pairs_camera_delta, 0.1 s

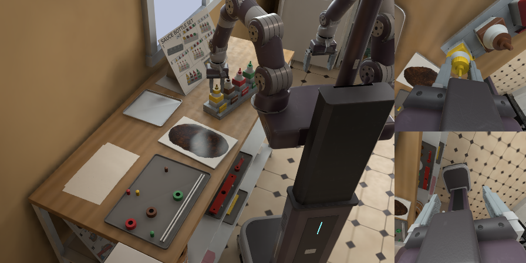R 512 -274 1624, 0 73 68, 99 -8 9, 94. L 88 -193 1733, 0 74 67, 100 -2 2, 37. Base. Camera 1165, 0 -73 -68

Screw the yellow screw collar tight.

R: position x=+0 y=+0 z=+0 rotation rx=+0.1 ry=+0.0 rz=+0.0 | L: position x=+0 y=+0 z=+0 rotation rx=-0.2 ry=+18.0 rz=+16.7 grip=-37 | base forward=+0 left=+0 turn_left=+0.0
